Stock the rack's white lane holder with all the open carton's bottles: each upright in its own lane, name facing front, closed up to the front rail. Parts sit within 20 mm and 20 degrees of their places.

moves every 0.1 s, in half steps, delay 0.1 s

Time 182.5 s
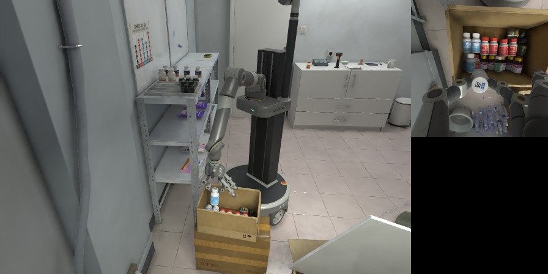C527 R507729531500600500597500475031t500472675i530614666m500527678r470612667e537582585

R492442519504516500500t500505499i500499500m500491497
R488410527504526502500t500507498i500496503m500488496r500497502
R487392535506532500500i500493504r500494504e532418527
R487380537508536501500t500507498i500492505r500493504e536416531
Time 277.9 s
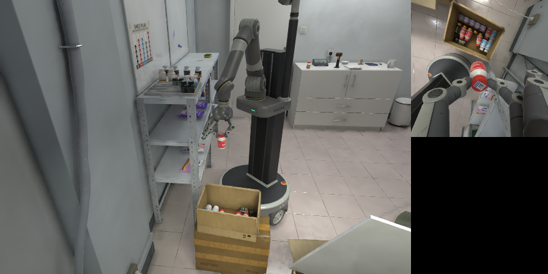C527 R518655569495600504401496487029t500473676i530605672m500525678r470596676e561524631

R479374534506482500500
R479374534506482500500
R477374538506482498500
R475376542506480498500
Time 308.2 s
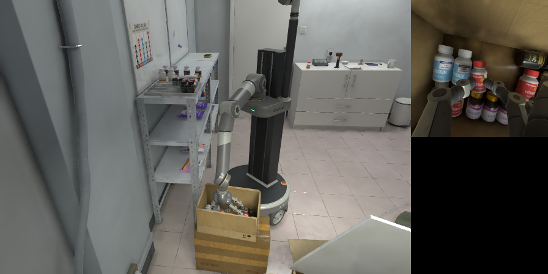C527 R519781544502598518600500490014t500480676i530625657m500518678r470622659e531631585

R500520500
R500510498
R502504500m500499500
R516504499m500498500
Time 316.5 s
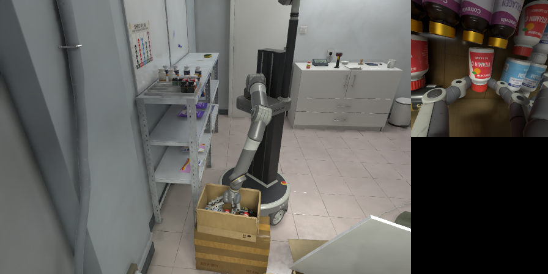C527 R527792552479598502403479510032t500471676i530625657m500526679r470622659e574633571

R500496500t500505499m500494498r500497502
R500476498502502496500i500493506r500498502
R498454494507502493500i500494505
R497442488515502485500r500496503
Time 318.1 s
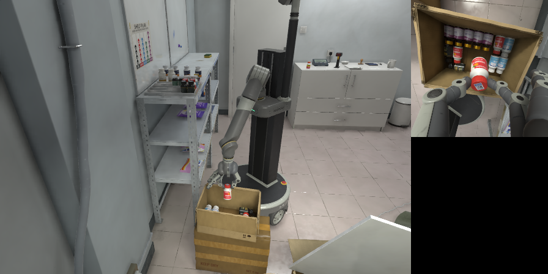C527 R526732544500600503401499511030t500471676i530611668m500525678r470611668e567580576

hold
hold
hold
hold
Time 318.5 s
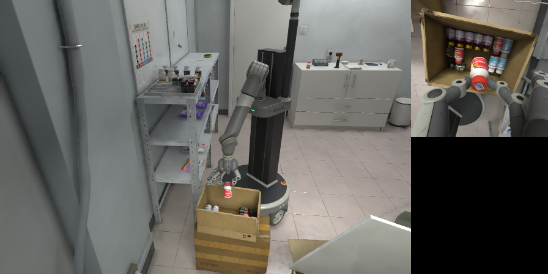C527 R526728545500600500401500511030t500471676i530611668m500525678r470611668e566575578

hold
hold
R500498500
hold
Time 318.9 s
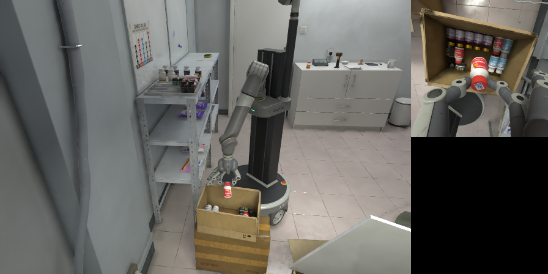C527 R526728545500600500401500511030t500471676i530611668m500525678r470611668e566575578

hold
R500496502
R495472508500494502500t500507498i500498501m500490497r500499500
R489442513502488504500t500509497i500494503m500487496r500496502
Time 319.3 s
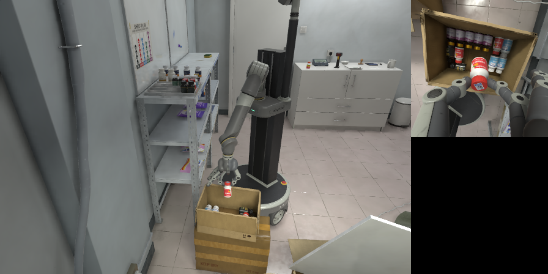C527 R526727545500600500401500510030t500471676i530611668m500525678r470611668e566575578

R484412519504484504500i500492505r500494504
R480392526506480504500i500492505r500492505
R478380530506478504500i500492505m500487496r500492505
R477374532506476502500
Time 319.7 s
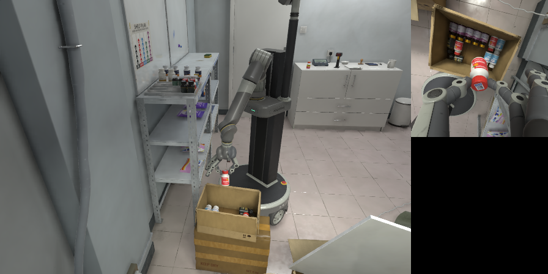C527 R522707550496600502400496496029t500472676i530603673m500525678r470604672e569561585

R478372530508474503500i500496502r500496502
R476372530510476505500
R478372530510476505500
R477374532510476503500i500498501r500497501e521442568
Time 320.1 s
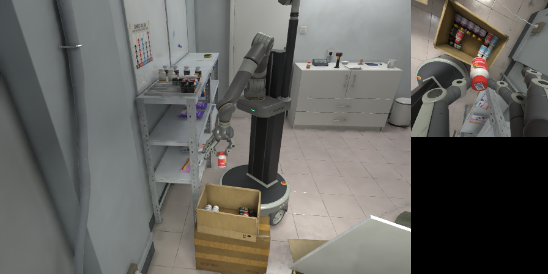C527 R517679557492600505403494478029t500472676i530597675m500525678r470599675e574543599

R475374532510476503500e519446570
R476372530510476503500e512450571
R476372530510476503500r500498501
R475374532510476503500
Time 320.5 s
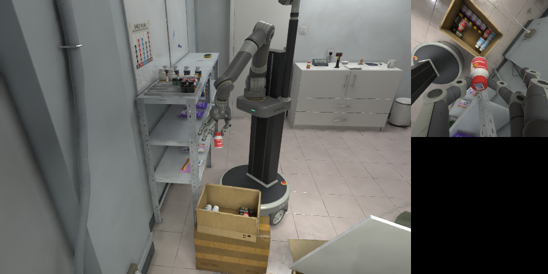C527 R512651564489599508409493460029t500472676i530596676m500525678r470596676e577530615

R477372532510476503500
R478372530510476503500
R475374534512476503500
R471376538512476503500
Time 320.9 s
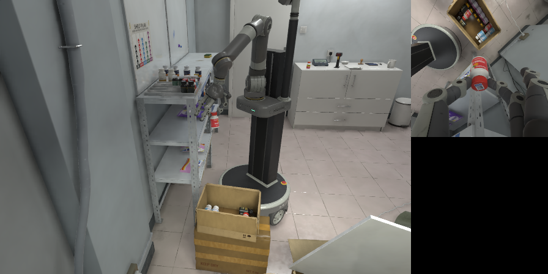C527 R507623571484598511418493443029t500472676i530596676m500525678r470595676e577522632

R464382547512476503500
R457388559512476501500
R450396568512476501500
R446404574512476501500
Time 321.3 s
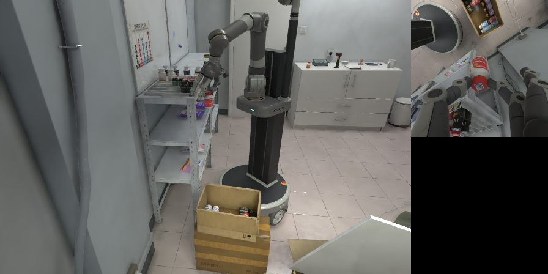C527 R499598582480597515430497429029t500472676i530596676m500525678r470595676e576518646

R443412580514476501500
R439418585514476501500
R435426589512478501500
R430436595512478501500
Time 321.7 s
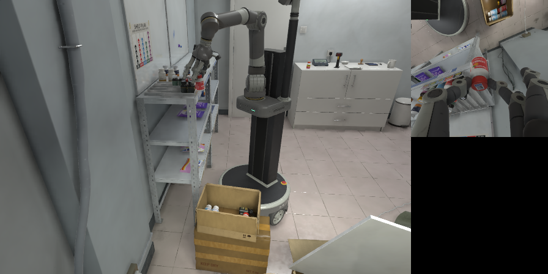C527 R486580600477596518445502417029t500472676i530596676m500525678r470595676e574516655

R428450599514478501500
R428462601514478501500
R425476604512478501500
R423488606512480501500
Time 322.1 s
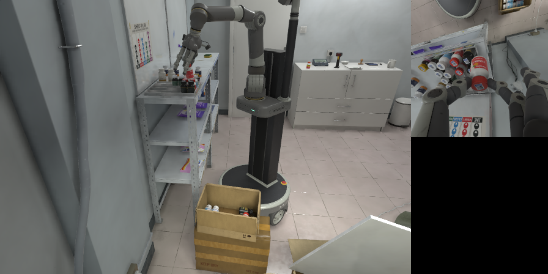C527 R470570622473594522460510409029t500472676i530596676m500525678r470595676e573516659

R428500603512482501500
R435508591508484501500e489502485
R450516572506488502500e491502483
R466520547504494502500
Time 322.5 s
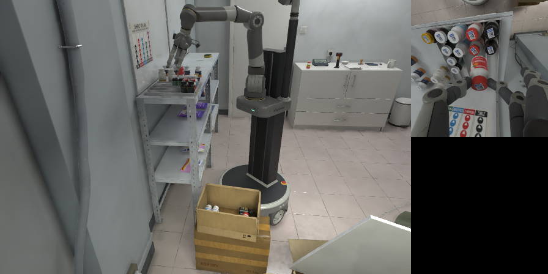C527 R455570644471592524472516405029t500472676i530596676m500525678r470595676e570517656

R484514521
R496504506
R500500500
hold
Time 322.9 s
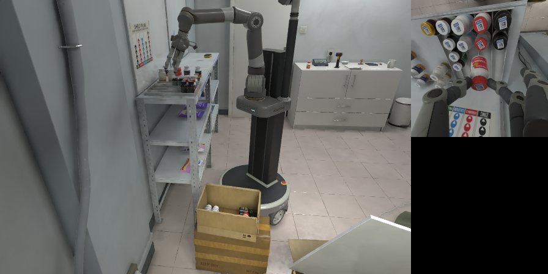C527 R452573649470592525474517405029t500472676i530596676m500525678r470595676e569517654

hold
hold
hold
R498524500500498502500
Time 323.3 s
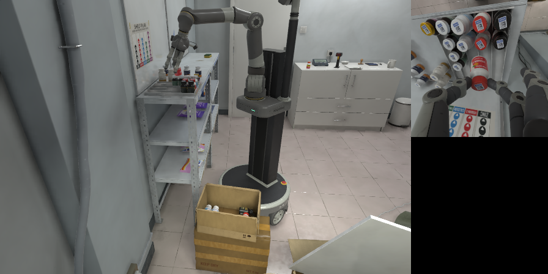C527 R452573648469592525473517405029t500472676i530596676m500525678r470595676e569517654

R494550500
R494562500
R496564500
R500560500
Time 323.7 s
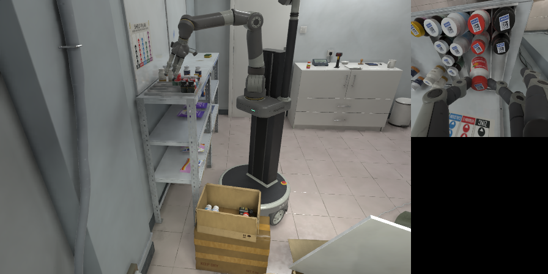C527 R451584648469592525474517405029t500472676i530596676m500525678r470595676e569517654

R502552502
R502536500
R500522498
R499514492
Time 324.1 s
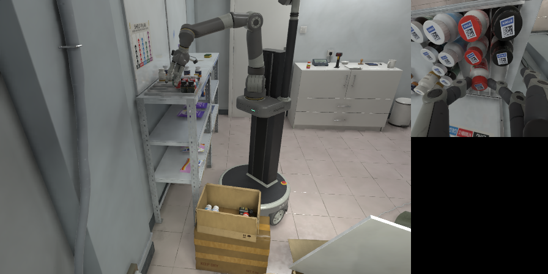C527 R451594648469592525474517405029t500472676i530596676m500525678r470595676e568517653

R499512488498500502500
R500514496492500501500
R503514508486500501500
R506514521478500502500
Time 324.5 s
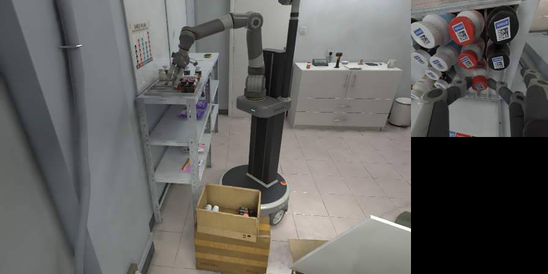C527 R451597647468592522474513404029t500473676i530596676m500525678r470595676e568517653

R508512525474498504500
R506510521480498504500
R503506512490500501500
R502504502496500500500
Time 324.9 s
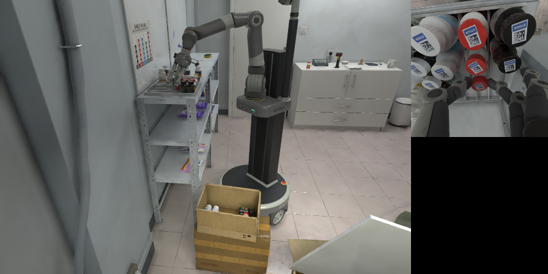C527 R452600651466594507474498403029t500473676i530596676m500525678r470595676e571516663

R500500500
hold
hold
hold
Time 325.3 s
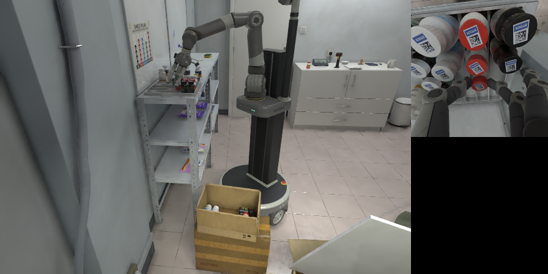C527 R452600652466594506474497403029t500473676i530596676m500525678r470595676e571516664

Rt500506499m500490497
R500500500t500502499m500496499
Rt500499500m500501500
Rt500498500m500502500
Rt500497500m500503500
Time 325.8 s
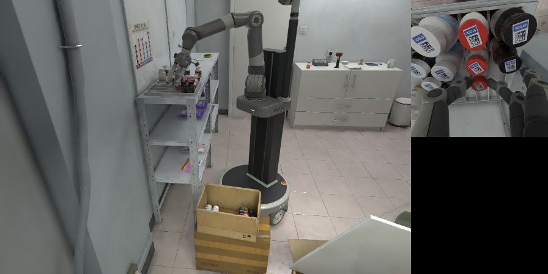C527 R452600651466594506474497403031t500471676i530596676m500526678r470595676e571516664

Rt500496500m500504500
hold
Rt500499500i500514492r500515492
R500496500i500517490r500519489
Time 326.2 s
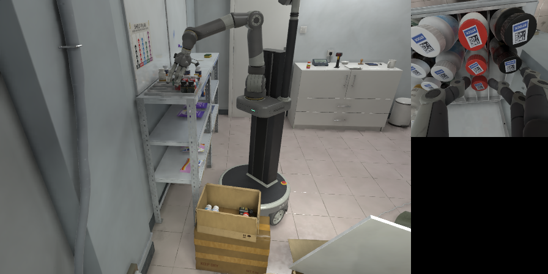C527 R452600651466594506474497403038t500468676i530596676m500530679r470595676e571516664

R500474500i500516490r500519489
R502448498500502500500t500499500i500516489r500516489
R515436485498504498500i500513490r500512491
R531442464496508496500
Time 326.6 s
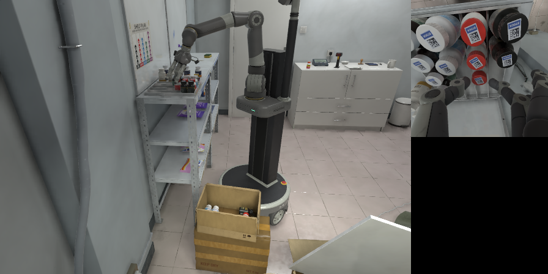C527 R452594651466594506474497404039t500468676i530615665m500531679r470617664e572516666

R553464436494514496500i500504497r500504496
R575488412494520494500i500505496
R586500405495522492500i500503497
R588502403493522489500
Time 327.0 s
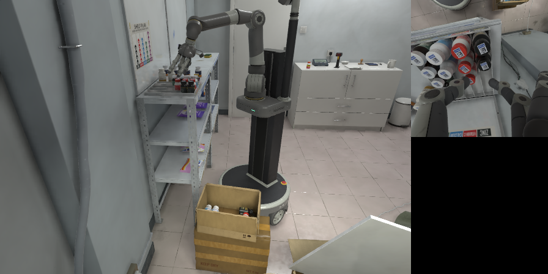C527 R463586639469595506464494407040t500467676i530623658m500531679r470623658e575516674

R588504405493522489500i500501499
R590506407493522491500e500500504
R590512407493522491500i500504496e498500498
R590520407493522489500i500503497e497500484
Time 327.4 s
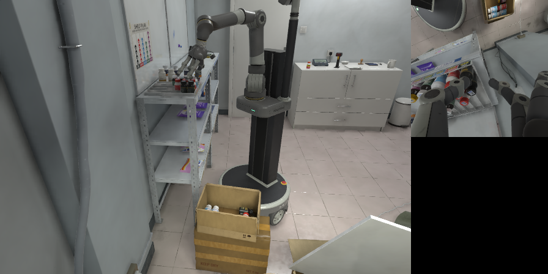C527 R483586618475597505448492415040t500467676i530623659m500531679r470624657e577516676

R583536410493522489500
R579552414493522489500
R574568424493522489500
R568580427495522490500
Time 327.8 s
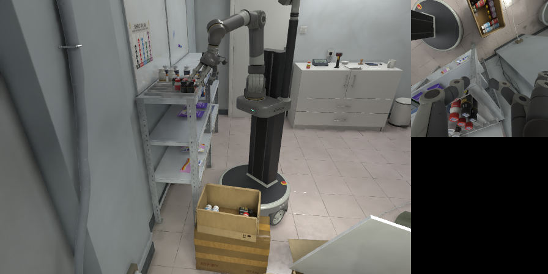C527 R502594598483598504434492426040t500467676i530622659m500531679r470624657e577516671

R561592435495524490500
R553602442495524492500
R544608453493522491500
R537614459493522491500
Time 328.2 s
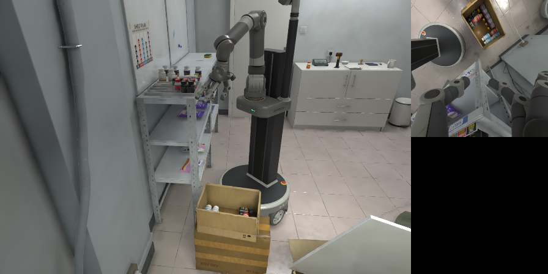C527 R516613584490599504421495439040t500467676i530622659m500531679r470624657e576516659

R535618463495522490500
R533620463495522490500
R533620465495524492500e495522413
R533620467495524492500
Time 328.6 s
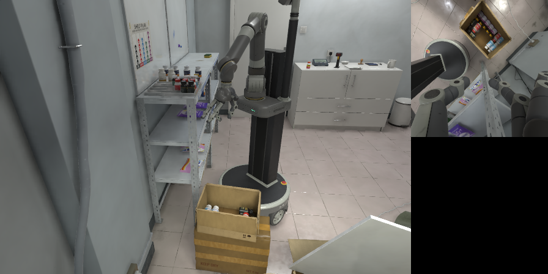C527 R524639575498600503412500453040t500467676i530622659m500531679r470624657e574519642

R533620465497522492500
R531620464496522494500
R531620464496522494500
R533618465497520492500
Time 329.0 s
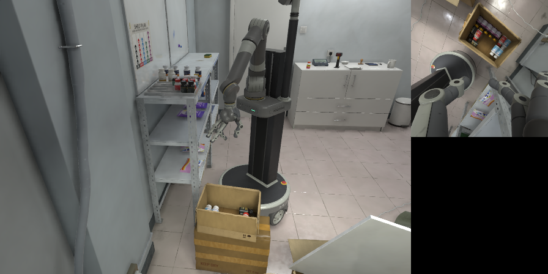C527 R532665567504600503405505470040t500467676i530622659m500531679r470624657e572527621

R533618465497520492500
R531620464496520494500
R533620465496520494500
R533620467499520492500
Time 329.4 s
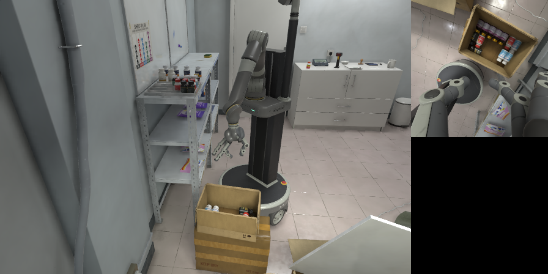C527 R540691559511599501402511485040t500467676i530622659m500531679r470624657e567541602

R531618464499520492500
R531618464498520494500e475592438
R531618466498520494500e478596444
R528618470498518494500e476598452
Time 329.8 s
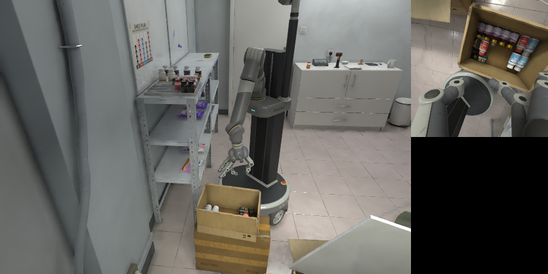C527 R548717551517599501401517500040t500467676i530622659m500531679r470624657e562560586

R520612478498514496500
R509604487498508498500
R502596494
R498590498496502500500
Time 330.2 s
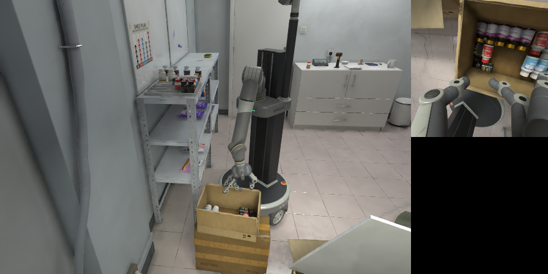C527 R553741546521598500403521510040t500467676i530622659m500531679r470624657e559582577

R496588500
R494588502
R498588502
R500584500
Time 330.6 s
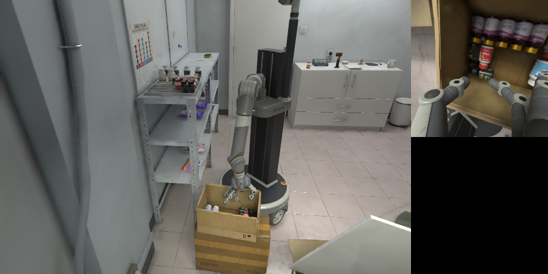C527 R553761546521598499403521511040t500467676i530622659m500531679r470624657e554600574

R508570499
R516552495
R512528497
hold
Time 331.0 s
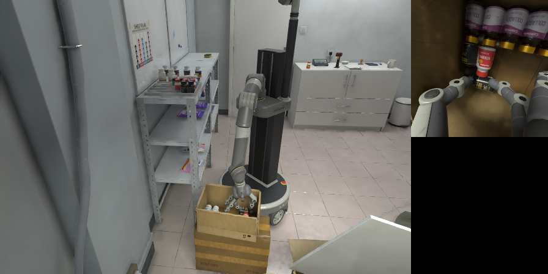C527 R555776545521598499403521510040t500467676i530622659m500531679r470624657e554615573

hold
hold
R500520500
R500540502
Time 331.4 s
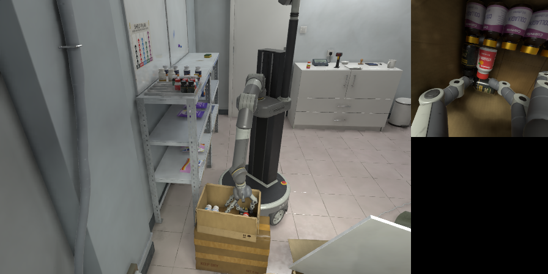C527 R556778545521598498403521510040t500467676i530622659m500531679r470624657e554616573

R498548502
R496542502
R494530502
R492520501
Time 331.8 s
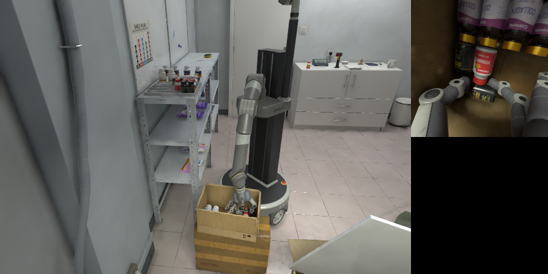C527 R555787545521598499403521510040t500467676i530622659m500531679r470624657e554625574

R492518501
R492518503
R494516504
R496514502
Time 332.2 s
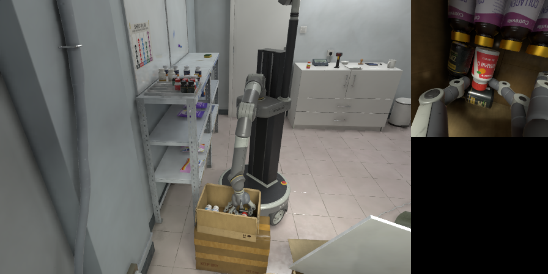C527 R554791546521598498403521510040t500467676i530622659m500531679r470624657e553630575

hold
R498502500
hold
hold
Rt500504500i500502498m500495500
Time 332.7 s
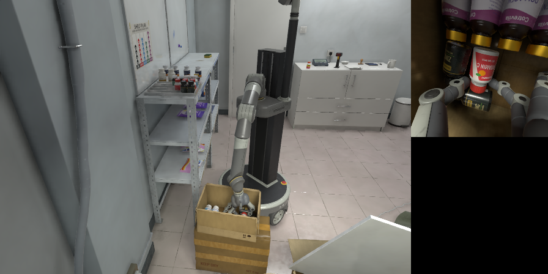C527 R553793546521598498403521510040t500467676i530622659m500530678r470624657e553632575

Rt500505500m500494500
hold
Rt500505500m500494500
Rt500501500m500496499r500500501
Rt500502499i500499500m500495498r500495505
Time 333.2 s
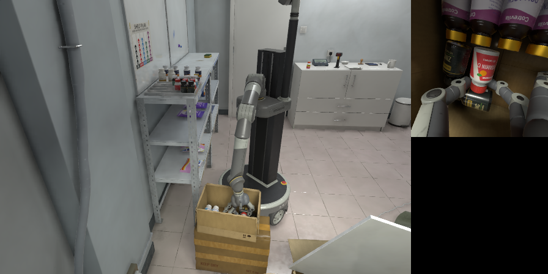C527 R553793546521598498403521510032t500471676i530621660m500526679r470624657e553632575

R500494500i500498502r500493506
R500474498504500502500i500498502r500494505
R500452496510498505500i500499500
R499442492517498509500i500499500r500496503
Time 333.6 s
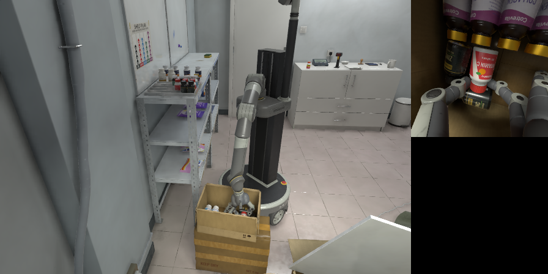C527 R553791546520598499403520511031t500470676i530618663m500525678r470618663e554629574

R499438486525498514500
R498424476527496514500i500494504r500496503
R496412470523496514500
R494402473513498511500t500503499r500497502
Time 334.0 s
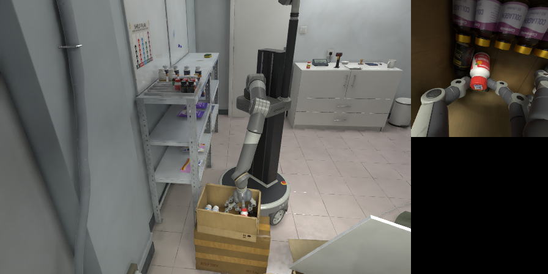C527 R552777543512598515401510511031t500470676i530616664m500524678r470615665e573621570

R496398480503498508500
R497394490493500507500e532402503
R498392498486500505500r500498501e523384512
R500392502482500505500e512374523
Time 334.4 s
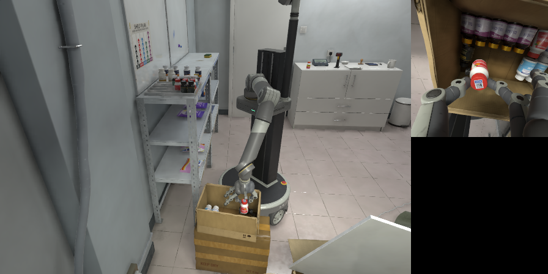C527 R551755539505598517401503511030t500471675i530611667m500524678r470612667e582604569

R500396504481500507500
R502414504486500505500
R502438502490500503500
R500468500
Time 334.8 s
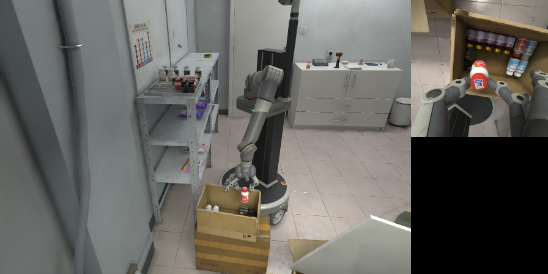C527 R551735539501600504401500511030t500471675i530611667m500524678r470610668e584578575

hold
hold
R500500500
hold
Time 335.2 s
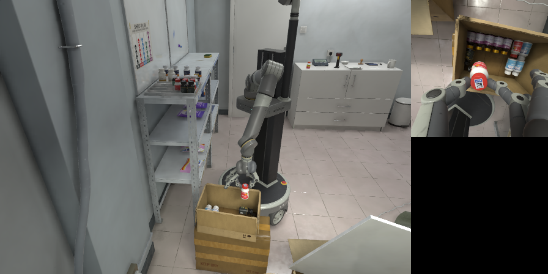C527 R551729539500600501401500511030t500471675i530611667m500524678r470610668e584574577

hold
hold
hold
R491474507500494500500t500504500m500495499
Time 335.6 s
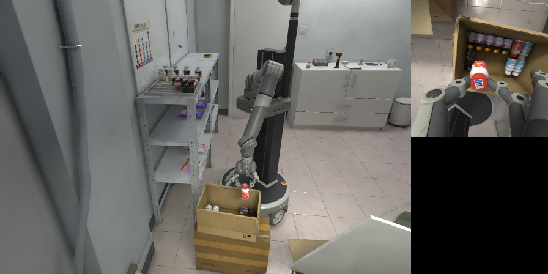C527 R551729539500600501401500511030t500471675i530611667m500524678r470610668e584574577

R483446517500488500500t500507498i500496503m500490497r500496502
R472420526502484500500i500492505m500489497r500492505
R465404533504480500500t500508498i500492505m500488497r500492505
R461392535504478500500t500507498i500492504r500492505
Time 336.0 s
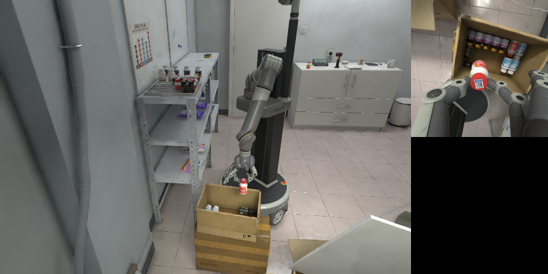C527 R549721542500600501400500505029t500472675i530609669m500524678r470608669e583565581

R459386537504476500500i500493503r500493504
R459384539506476500500i500494503r500494503
R459384537506476500500i500495502
R461386537506476498500
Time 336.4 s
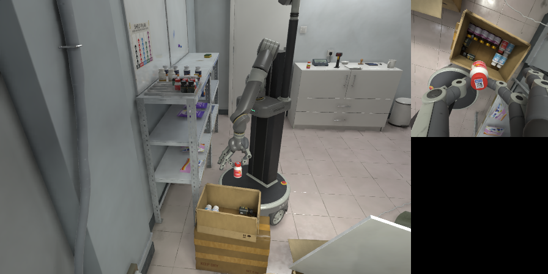C527 R539694550499600503401499485028t500472675i530598674m500523678r470598675e581547595

R459384539506476498500r500498501
R459386539506476500500
R459386537506476500500
R459384537506476498500e497458568
